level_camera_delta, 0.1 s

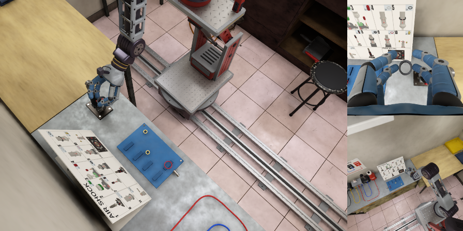R -241 873 477, -51 64 -57, -74 1 67, 32, tips 18 -24 146, 18 24 147, -18 24 147, -18 -24 147. Base. Camera 1907, 5 90 43, 100 -6 0

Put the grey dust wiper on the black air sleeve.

R473469533501503500499t500500500i500500500m500498500r500501500 B500500500
